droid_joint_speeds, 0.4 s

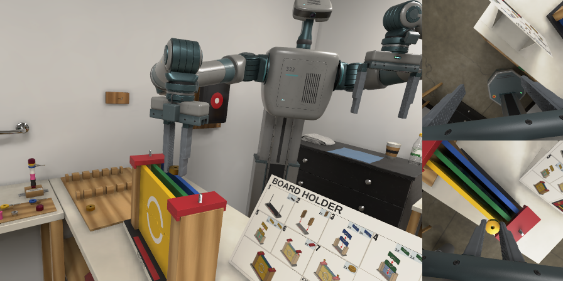R joints 74 44 -61 71 73 -102 -137, 713 -419 325, 0 0 -100, 35 94 0, 29. L joints 104 35 -83 116 -73 98 -97, 504 134 495, 0 0 -100, 0 -100 0, 128. Torso joints 888. Base. Camera 1304 -317 551, -97 -4 -24, -6 99 10

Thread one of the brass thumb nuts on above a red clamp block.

[0.07, -0.32, -0.07, -0.34, -0.07, 0.07, -0.36, 1.00, 0.00, 0.00, 0.00, 0.01, 0.00, 0.00, 0.01, 0.00, 0.000, 0.000, 0.000, 0.000]
